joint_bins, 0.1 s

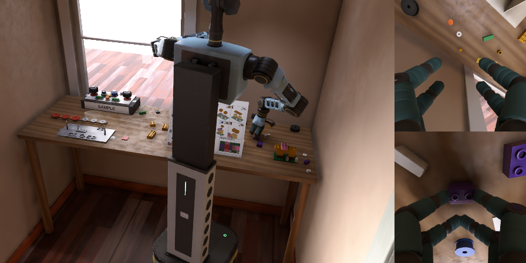R joints 36 34 -73 83 54 -64 -130, 419 -131 824, 0 15 -99, -100 4 0, 24, tips 18 -19 130, 19 22 131, -19 5 125, -19 -5 125. L joints 65 49 -62 110 77 -104 18, 449 200 1123, 0 0 -100, -79 61 0, 47, tips 19 31 131, 19 -32 131, -19 -31 131, -19 31 131. Torso joints 864. Base. Camera -1383 -671 1904, 77 39 -50, 48 -88 5

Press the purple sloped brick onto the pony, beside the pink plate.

128 128 128 128 128 128 128 21 128 128 128 128 128 129 128 128 128 128 128 128 128 128 128 128 128 128 128 108 128 128 128 128 128 128 128 128 128 128 128 128 128 128 128 128
